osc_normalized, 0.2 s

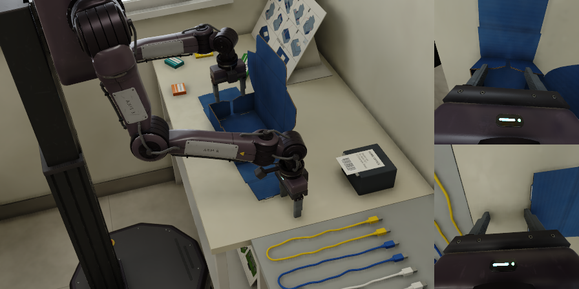R 456 -335 12, 0 0 -100, 0 100 0, 76. L 457 132 87, 0 0 -100, 100 0 0, 82. Base. Camera -5 -1249 1099, 21 74 -64, 94 -34 -8

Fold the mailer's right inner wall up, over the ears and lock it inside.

[0.000, 0.040, 0.000, 0.000, 0.000, 0.000, -0.38, 0.000, 0.000, 0.000, 0.000, 0.000, 0.000, -0.51, 0.000, 0.000, 0.000]
